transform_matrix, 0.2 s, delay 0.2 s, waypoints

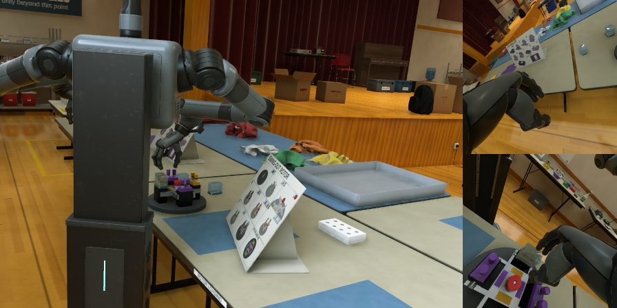R 441 -58 967, 0 -1 -100, -52 85 -1, 46, tips 16 15 123, 26 78 125, 6 78 125, -13 41 66. L 590 362 1090, 0 0 -100, -89 46 0, 39, tips 17 -19 124, 26 -74 125, 6 -75 124, -13 -40 66. Base. Camera -1250 -332 1425, 97 2 -23, 3 -100 8
right matrix: -0.853 -0.522 0.004 0.441 -0.522 0.853 -0.006 -0.058 -0.001 -0.007 -1.000 0.967; gripper: 0.046; thumb: 0.016 0.015 0.123; index: 0.026 0.078 0.125; middle: 0.006 0.078 0.125; ring: -0.013 0.041 0.066
left matrix: -0.463 -0.886 -0.002 0.590 -0.886 0.463 -0.002 0.362 0.003 0.001 -1.000 1.090; gripper: 0.039; thumb: 0.017 -0.019 0.124; index: 0.026 -0.074 0.125; middle: 0.006 -0.075 0.124; ring: -0.013 -0.040 0.066
base: 0.000 0.000 0.000

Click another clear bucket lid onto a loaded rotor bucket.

right matrix: -0.853 -0.522 0.000 0.484 -0.522 0.853 -0.001 -0.099 0.001 -0.001 -1.000 0.960; gripper: 0.047; thumb: 0.017 0.015 0.123; index: 0.026 0.079 0.125
left matrix: -0.463 -0.886 -0.003 0.591 -0.886 0.463 -0.001 0.361 0.002 0.002 -1.000 1.089; gripper: 0.040; index: 0.027 -0.074 0.125; ring: -0.013 -0.041 0.065
base: 0.000 0.000 -0.001
